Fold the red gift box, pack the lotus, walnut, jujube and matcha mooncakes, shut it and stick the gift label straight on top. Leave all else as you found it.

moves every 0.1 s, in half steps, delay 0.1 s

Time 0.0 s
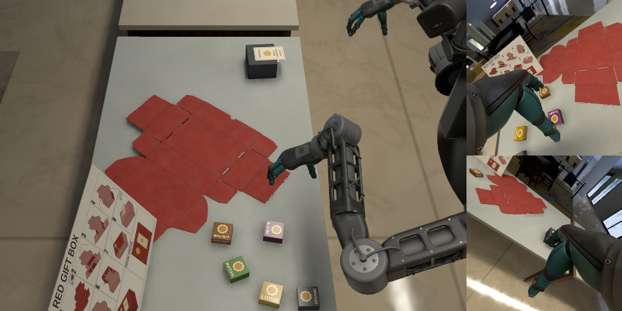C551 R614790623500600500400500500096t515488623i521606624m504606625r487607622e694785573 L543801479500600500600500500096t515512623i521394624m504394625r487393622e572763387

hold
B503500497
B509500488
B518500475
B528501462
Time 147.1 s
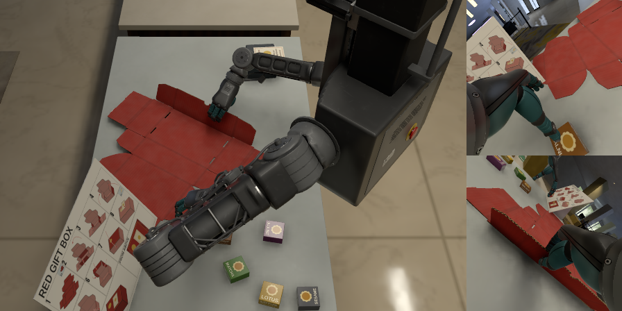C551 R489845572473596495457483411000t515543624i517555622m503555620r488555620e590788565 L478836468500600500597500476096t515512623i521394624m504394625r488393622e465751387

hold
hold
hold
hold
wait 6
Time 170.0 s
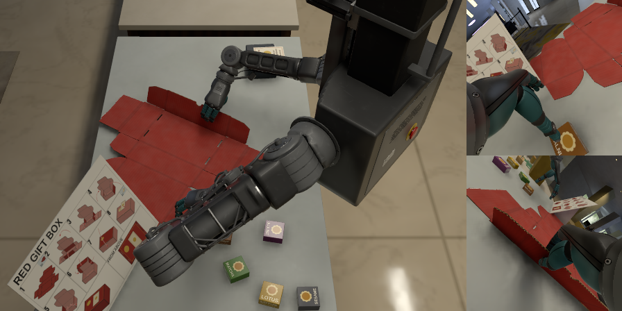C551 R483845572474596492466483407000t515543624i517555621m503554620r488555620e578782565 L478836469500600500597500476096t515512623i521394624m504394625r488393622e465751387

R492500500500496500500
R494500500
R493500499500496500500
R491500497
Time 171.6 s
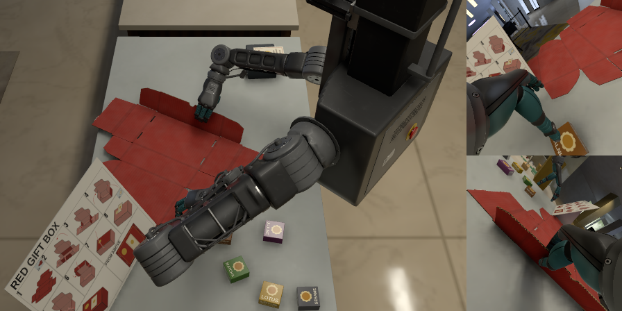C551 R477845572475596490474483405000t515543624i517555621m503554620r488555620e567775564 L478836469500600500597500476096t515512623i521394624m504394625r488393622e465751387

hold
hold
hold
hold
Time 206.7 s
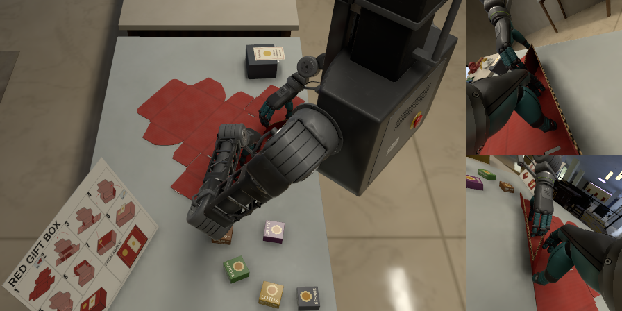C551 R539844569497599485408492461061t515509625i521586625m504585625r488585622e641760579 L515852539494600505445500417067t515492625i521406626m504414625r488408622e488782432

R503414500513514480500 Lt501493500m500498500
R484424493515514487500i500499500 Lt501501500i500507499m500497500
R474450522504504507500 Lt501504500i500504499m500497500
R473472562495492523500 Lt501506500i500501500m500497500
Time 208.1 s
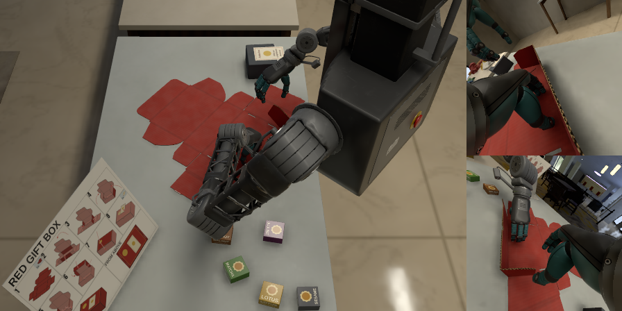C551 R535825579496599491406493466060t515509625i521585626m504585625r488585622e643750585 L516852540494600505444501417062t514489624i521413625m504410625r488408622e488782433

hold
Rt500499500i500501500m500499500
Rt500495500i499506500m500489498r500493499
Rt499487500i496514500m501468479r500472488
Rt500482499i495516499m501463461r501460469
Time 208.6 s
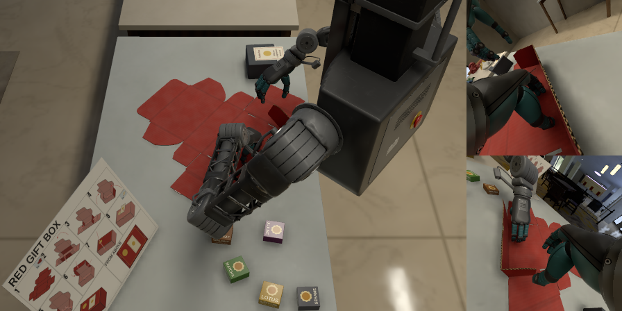C551 R535825578496600491406493466061t515506625i520589626m504577624r488580621e643750585 L516852540494600505444501417063t514489624i521412625m504410625r488408622e488782433

Rt500484498i496513498m501475457r503466455
Rm501491472r502484460
Rm501499489
Rm500500496
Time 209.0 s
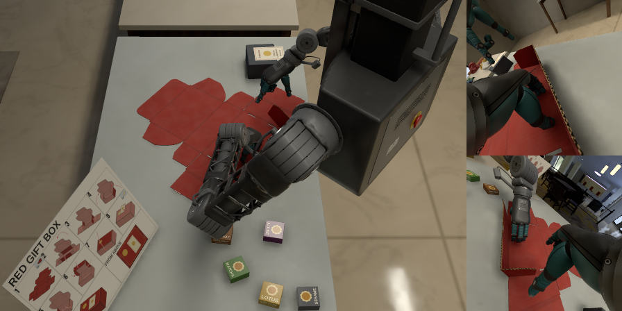C551 R535825578496599491406493466071t515488623i516604624m506544577r490540571e643750585 L516852540494600505444501417063t514489624i521412625m504410625r488408622e488782433

Rm500500498r500500497
R488508522502496504500t500511501i499488501 L497510489
R468522563503490511500 L497496489
R450534595502486515500t500513500i500488498 L489488498499498499500
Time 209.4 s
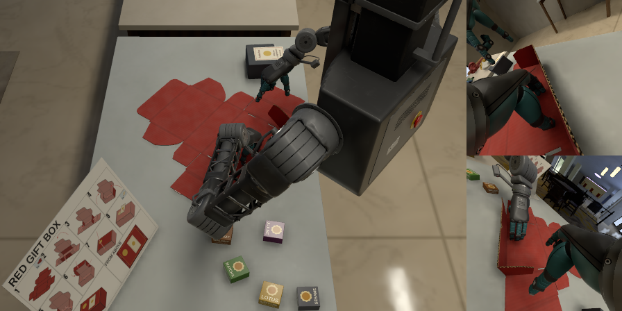C551 R533826582494599492407491464061t515494624i515597626m506544574r490540566e642751585 L515852539494600504445500417068t515493625i520410625m504410625r488408622e488782433

R439544607501484517500t500510496i500489489 L475490515497498494500t500503499i501500500
R436548601501486514500t500512490i501487483 L457498531494496492500i500499500
R434554583500488508500t501512484i501489486 L438504543494494489500t500501500
R440556562502492504500t501510487i501497493 L431504545492494488500
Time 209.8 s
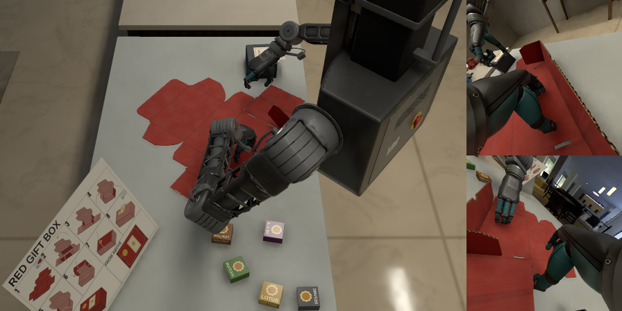C551 R520836603485598491413482454036t515510617i516579611m506544574r490540566e625762583 L509851543498600501447500416073t515497624i521409625m504410625r488408622e486781435

R448556544500494503500t500504492i500498498 L432504543492496488500
R468550528t500503497 L453502533495496490500
R488542510t500501499i500496499 L479502516
R501538501t500503500i501495499m500500497r500500498
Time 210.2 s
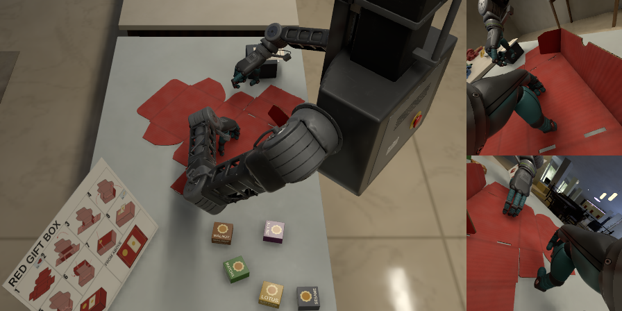C551 R510846612483598490415480451027t516518607i516576607m506544574r490540566e601767580 L497851551506600497449500414073t515497624i521409625m504410625r488408622e485777447

R503532500t500501500i500500501m500499500r500501500
R499520501i500502501m500500501
Rr500500501
L500500500
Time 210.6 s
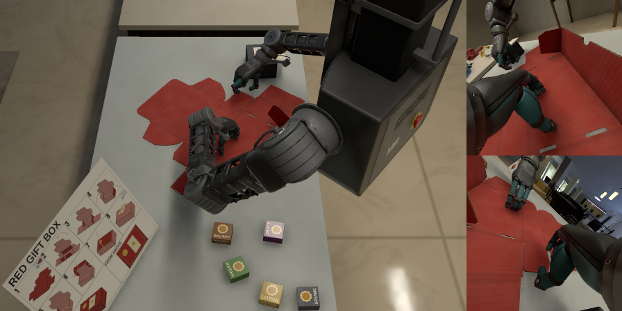C551 R510852612483598490415481451025t516519607i517575608m506543574r490541566e595768578 L497851551506600497449500414073t515497624i521409625m504410625r488408622e485777448

R503502500
hold
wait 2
R499500501
hold
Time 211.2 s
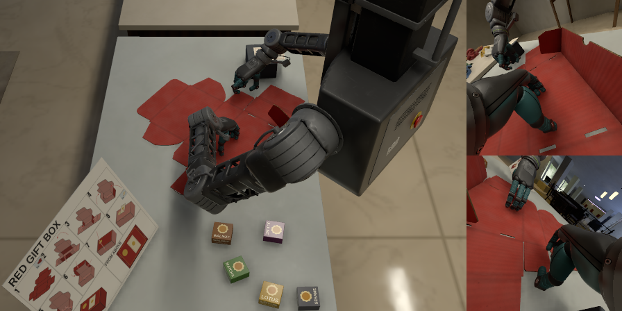C551 R511852612484598491415481451025t516519607i517575608m506544574r490540566e595768578 L497851551506600497449500414073t515497624i521409625m504410625r488408622e485777447

hold
hold
hold
R500498500e506500505
Re515508511 L500498500e491510497
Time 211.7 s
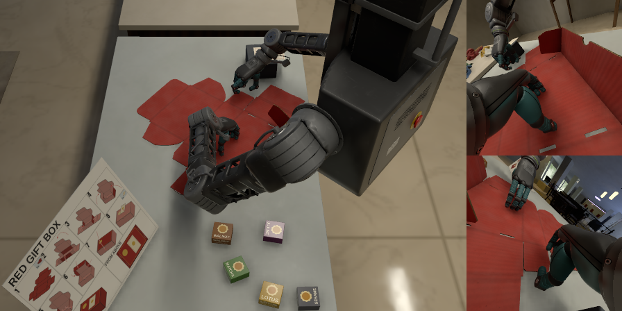C551 R510852612484598490415481451025t516519607i517575608m506544574r490540566e595768578 L497851551506600497449500414073t515497624i521409625m504410625r488408622e485777447

Re522520512 Le487518493
R501500501e524526509 L499500499e487524493
Re522524509 Le491524495
R501500501e516518507 L500500500e493520496
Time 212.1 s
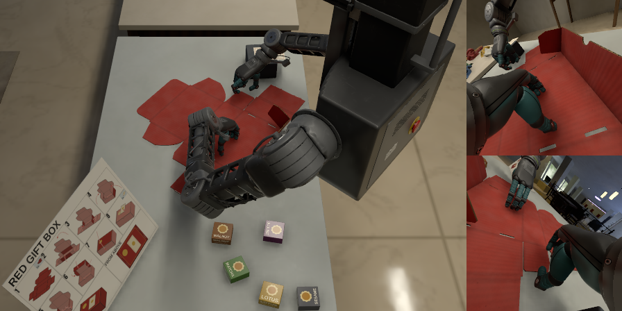C551 R511852612484598491415481451025t516519607i517575608m506544574r490540566e599771580 L497851551506600497449500414073t515497624i521409625m504410625r488408622e483780446

R500500500500498500500e507512504 L501502501e496510499
Re501504501
L500500500
hold
hold
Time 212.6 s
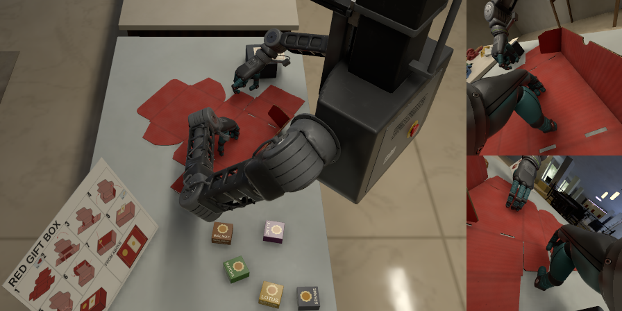C551 R511852612484598490415481450025t516519607i517575608m506544574r490540566e601773581 L497851551506600497449500414073t515497624i521409625m504410625r488408622e482783446

R500502500 L500502500
R500508506 L499508501
R500516508 L500516503
R500522508 L499524501m500499501
R500526506 L497528500497498500500
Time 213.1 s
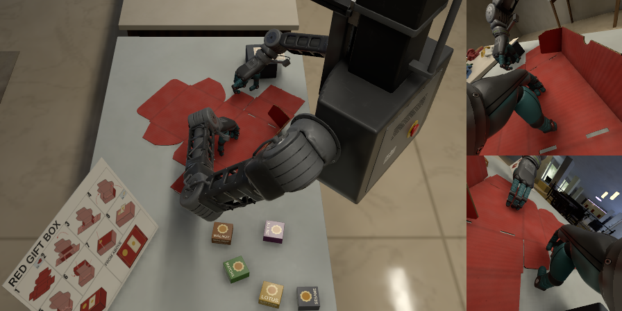C551 R511853613484598490415481450025t516519607i517575608m506544574r490540566e599773581 L497852551506600497449501414072t515497624i521409625m504411624r488408622e483783446

R500528500500498500500 L496530496m499495502
R496528493 Lt498495500m498493502
R491524486500500500500 Lm498491503
R488526475 Lt497493500m497489503
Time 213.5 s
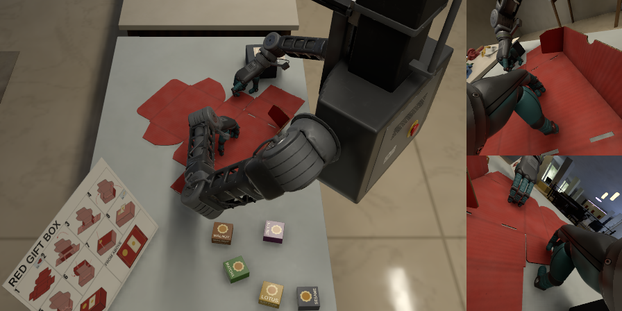C551 R510857614484598490416481450025t517519606i517575608m506544574r490540566e593773579 L498852553506600497450501414075t517502624i521409625m506415623r488408622e483783447

R483526462t498498501 Lt497491500m497488503
R483524457 Lt496490501m496487504
R489514459 Lm496486504
R490504464 Lt495489501m496484504
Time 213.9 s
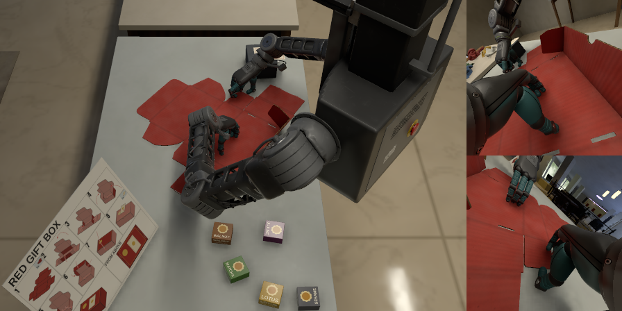C551 R508857612485599493415483450027t515517607i517575608m506544574r490540566e594774579 L497852553506600498450501414075t517502624i521409625m505415623r488408622e483783447

R489492468t504502500 Lt496488500m496482503
R488482469t507503500 L497530486496500502500t496488500m496481503
R485474469t509505498 Lt496488500m496480502
R483472465t510508497
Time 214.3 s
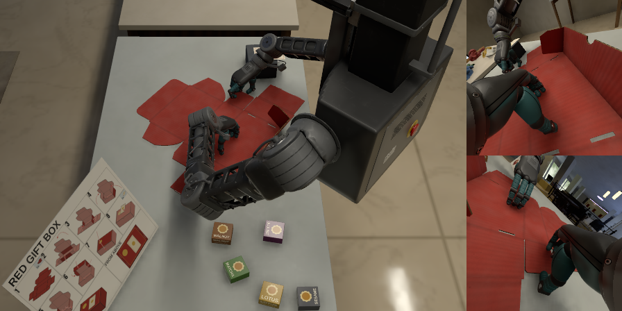C551 R507855610484598492416482449031t509513609i517575608m506544574r490540566e597775579 L497852553506600499450502414072t515498624i521409625m504414624r488408622e483783446

R479474458t511509496 Lm496479502
R474478451t511510495e517498505
R470484442496500502500t512511494e511498502 Lt498491501m496479502
R477484457t502503498 Lt499495501m498486501
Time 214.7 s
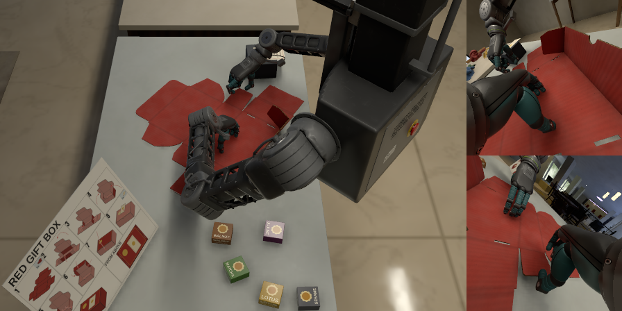C551 R504849606484598490416481449026t517518607i517575608m506544574r490540566e601774581 L497852553506600499450502414072t513494624i521409625m503406625r488408622e483783446

R483482474499502504500t497497502 Lt500501501m498493500
R482486470495500509500t495496503 Lt500503500m499495500
R477492460492500512500 Lt499503500m499496500
R477498460492500512500t498499500 Lt499503500m500498501
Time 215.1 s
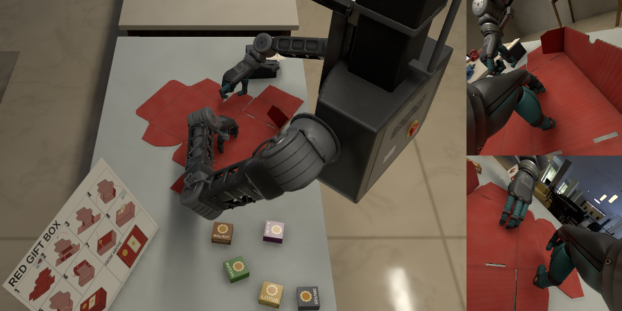C551 R499846599482598490416479450024t519520606i517575608m506544574r490540566e602775580 L497852553506600499450502414071t514491625i521409625m502401626r488408622e483783447

R477504463492500512500 Lt500504500m500499501
R477510463492500512500 Lt500505500m501501501
R480520463492500512500 Lt500505500m501501501
R482528467495500512500 Lt500505500m501502501
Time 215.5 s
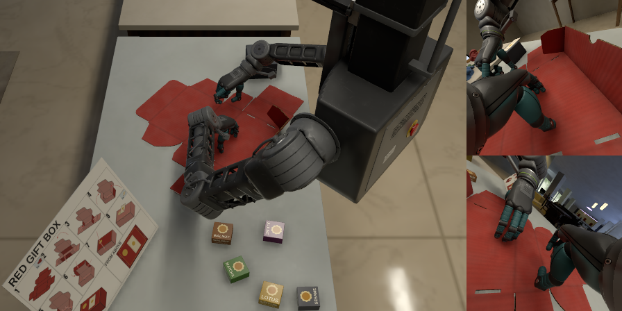C551 R493846590472595483419468452026t516519606i517575608m506544574r490540566e601779576 L497852553506600499450502413073t514493625i521409625m503403625r488408622e483783447

R485536469495500512500 Lt500506500m501503502
R491532478493500510500 Lm501504502
R503498497495500506500 Lt500506500m501505502
R516464518499498501500 Lm501505501
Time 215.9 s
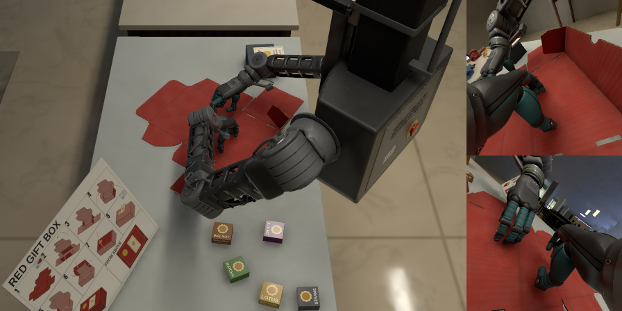C551 R489852584465591479422459453026t516519606i517575608m506544574r490540566e596783571 L497852554506600499450502413073t515495625i521409625m503404625r488408622e483783447

R530460536508482491500 Lt500507499m501506501
R534470543514466483500 Lm501506501
R533470550518458478500 Lt500506499m502506501
R533464547523456472500 Lm502507501
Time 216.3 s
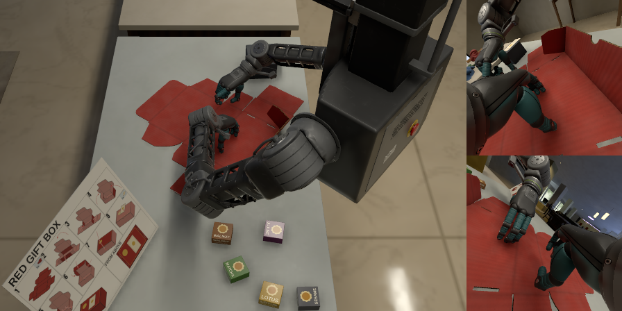C551 R494845591472594479426465442026t516519606i517575608m506544574r490540566e596778576 L497852554506600499450502413074t515497625i521409625m503406625r488408622e483783447

R524458530537462463500e470438544 Lm501508501
R513458512547472459500e486442539
R507476498534486472500 Lm501508501
R503492494514496488500 Lm501509501
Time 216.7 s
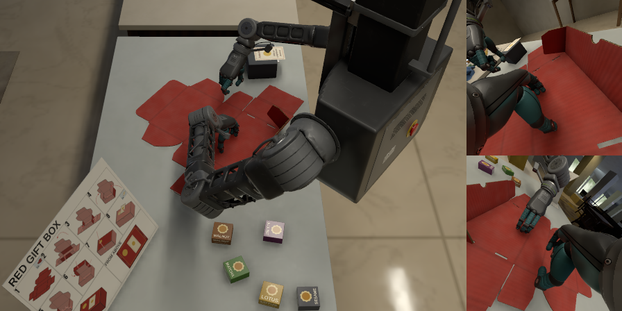C551 R500836600499600500441499420026t516519606i517575608m506544574r490540566e590766584 L497852554506600499450502413075t515497624i521409625m504407625r488408622e483783447

hold
Lm501510501
hold
Lm502511501
R503504491
